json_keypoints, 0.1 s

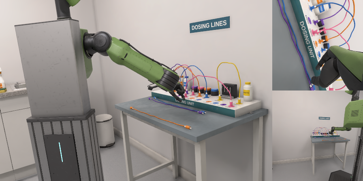R 364 -521 878, -27 -53 -80, 83 -55 8, 11, tips 15 28 124, 15 66 126, 6 43 74, -10 40 66. Base. Camera -989 -486 1220, 97 17 -19, 15 -98 -9
{"arm": {"points": [396.4, -456.9, 974.6, 350.6, -512.3, 877.2, 376.8, -529.5, 879.7], "thumb": [15.3, 28.0, 124.3], "index": [15.4, 65.6, 125.9], "middle": [6.2, 43.2, 73.9], "ring": [-9.9, 40.2, 66.0]}, "base": [0.0, 0.0, 0.000]}

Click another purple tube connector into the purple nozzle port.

{"arm": {"points": [392.9, -517.7, 959.8, 330.7, -568.4, 869.2, 353.6, -590.0, 871.1], "thumb": [15.2, 28.1, 123.9], "index": [15.5, 65.7, 125.0], "middle": [6.1, 43.3, 74.1], "ring": [-9.9, 40.2, 65.6]}}
